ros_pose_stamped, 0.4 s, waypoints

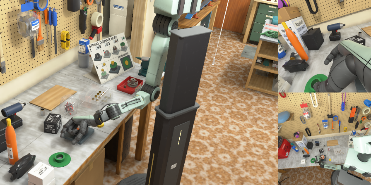R 19 612 101, -24 76 -60, 95 31 1, 39, tips 19 16 149, 20 96 150, 8 53 90, -13 48 80. Base. Camera -1136 1157 1128, 66 -56 -50, -60 -80 10
pose: {position: {x: 0.0186, y: 0.6119, z: 0.1011}, orientation: {x: -0.525, y: -0.725, z: -0.266, w: 0.358}}
gripper: {position: 0.0393}
thumb: {thumb_x: 0.0194, thumb_y: 0.0161, thumb_z: 0.1490}
index: {index_x: 0.0196, index_y: 0.0963, index_z: 0.1499}
middle: {middle_x: 0.0080, middle_y: 0.0527, middle_z: 0.0898}
ring: {ring_x: -0.0134, ring_y: 0.0482, ring_z: 0.0796}
base: {forward: 0.0000, left: 0.0000, turn_left: 0.000}

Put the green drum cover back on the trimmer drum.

pose: {position: {x: -0.0096, y: 0.6496, z: 0.0522}, orientation: {x: -0.479, y: -0.748, z: -0.246, w: 0.388}}
gripper: {position: 0.0432}
thumb: {thumb_x: 0.0195, thumb_y: 0.0134, thumb_z: 0.1490}
index: {index_x: 0.0196, index_y: 0.0988, index_z: 0.1498}
middle: {middle_x: 0.0080, middle_y: 0.0526, middle_z: 0.0890}
ring: {ring_x: -0.0134, ring_y: 0.0482, ring_z: 0.0797}
base: {forward: 0.0001, left: 0.0000, turn_left: 0.000}
